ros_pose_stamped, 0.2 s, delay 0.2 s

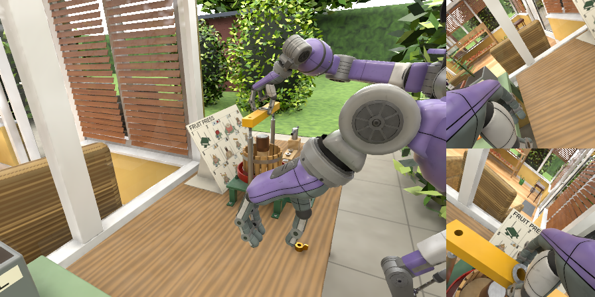R 611 -163 323, -1 -1 -100, 97 -25 -1, 29, tips 18 24 125, 24 68 125, 11 68 125, -10 43 56. L 540 398 262, 0 0 -100, -98 18 0, 32, tips 15 -23 124, 21 -70 125, 4 -70 125, -13 -71 122. Base. Camera 533 717 529, 23 -90 -37, -97 -24 -4
right_pose: {position: {x: 0.6105, y: -0.1626, z: 0.3231}, orientation: {x: -0.792, y: -0.610, z: 0.006, w: 0.001}}
right_gripper: {position: 0.0293}
right_thumb: {thumb_x: 0.0177, thumb_y: 0.0239, thumb_z: 0.1246}
right_index: {index_x: 0.0241, index_y: 0.0682, index_z: 0.1254}
right_middle: {middle_x: 0.0107, middle_y: 0.0681, middle_z: 0.1254}
right_ring: {ring_x: -0.0099, ring_y: 0.0430, ring_z: 0.0557}
left_pose: {position: {x: 0.5402, y: 0.3978, z: 0.2619}, orientation: {x: -0.641, y: 0.767, z: -0.002, w: 0.000}}
left_gripper: {position: 0.0323}
left_thumb: {thumb_x: 0.0148, thumb_y: -0.0230, thumb_z: 0.1242}
left_index: {index_x: 0.0206, index_y: -0.0704, index_z: 0.1253}
left_middle: {middle_x: 0.0038, middle_y: -0.0702, middle_z: 0.1251}
left_ring: {ring_x: -0.0127, ring_y: -0.0709, ring_z: 0.1216}
base: {forward: 0.0000, left: 0.0000, turn_left: 0.000}

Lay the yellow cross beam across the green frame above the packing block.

right_pose: {position: {x: 0.6102, y: -0.1632, z: 0.2970}, orientation: {x: -0.792, y: -0.611, z: 0.005, w: 0.000}}
right_gripper: {position: 0.0143}
right_thumb: {thumb_x: 0.0226, thumb_y: 0.0690, thumb_z: 0.1025}
right_index: {index_x: 0.0208, index_y: 0.0462, index_z: 0.1174}
right_middle: {middle_x: 0.0052, middle_y: 0.0430, middle_z: 0.1130}
right_ring: {ring_x: -0.0099, ring_y: 0.0426, ring_z: 0.0560}
left_pose: {position: {x: 0.5399, y: 0.3978, z: 0.2621}, orientation: {x: -0.640, y: 0.768, z: -0.001, w: 0.000}}
left_thumb: {thumb_x: 0.0149, thumb_y: -0.0233, thumb_z: 0.1242}
left_index: {index_x: 0.0205, index_y: -0.0703, index_z: 0.1253}
left_middle: {middle_x: 0.0030, middle_y: -0.0699, middle_z: 0.1252}
left_ring: {ring_x: -0.0124, ring_y: -0.0716, ring_z: 0.1217}
base: {forward: 0.0003, left: 0.0001, turn_left: 0.000}
